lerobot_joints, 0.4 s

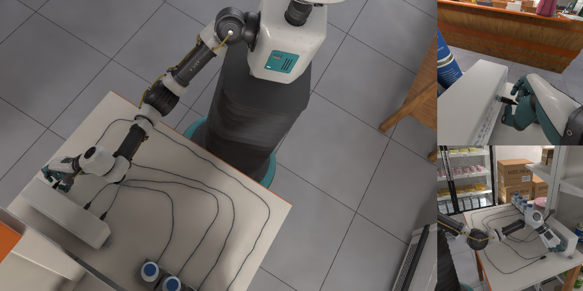R joints 34 32 60 -15 -78 111, 524 -640 53, 46 -20 -87, -41 -91 0, 13, tips 17 27 106, 17 67 107, 6 44 74, -10 40 66, -21 39 59. Torso joints 390. Base. Camera 868 -268 1399, -40 9 -91, -14 98 16
{"j1.pos": 34.3, "j2.pos": 32.4, "j3.pos": 60.1, "j4.pos": -15.4, "j5.pos": -77.5, "j6.pos": 111.0, "grip.pos": 14, "thumb_x.pos": 17.3, "thumb_y.pos": 27.0, "thumb_z.pos": 106.0, "index_x.pos": 17.3, "index_y.pos": 66.9, "index_z.pos": 107.4, "middle_x.pos": 6.0, "middle_y.pos": 43.6, "middle_z.pos": 74.1, "ring_x.pos": -9.8, "ring_y.pos": 40.0, "ring_z.pos": 66.0, "little_x.pos": -21.1, "little_y.pos": 38.7, "little_z.pos": 59.4, "t1.pos": 389.8, "forward.pos": 0.0, "left.pos": 0.0, "turn_left.pos": 0.0}

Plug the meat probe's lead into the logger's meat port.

{"j1.pos": 22.1, "j2.pos": 37.6, "j3.pos": 80.3, "j4.pos": -8.1, "j5.pos": -87.8, "j6.pos": 112.9, "grip.pos": 14, "thumb_x.pos": 17.2, "thumb_y.pos": 27.0, "thumb_z.pos": 106.5, "index_x.pos": 17.6, "index_y.pos": 67.0, "index_z.pos": 107.4, "middle_x.pos": 5.7, "middle_y.pos": 43.0, "middle_z.pos": 73.8, "ring_x.pos": -9.9, "ring_y.pos": 40.0, "ring_z.pos": 65.9, "little_x.pos": -20.7, "little_y.pos": 38.8, "little_z.pos": 58.6, "t1.pos": 389.8, "forward.pos": 0.1, "left.pos": -0.1, "turn_left.pos": 0.0}
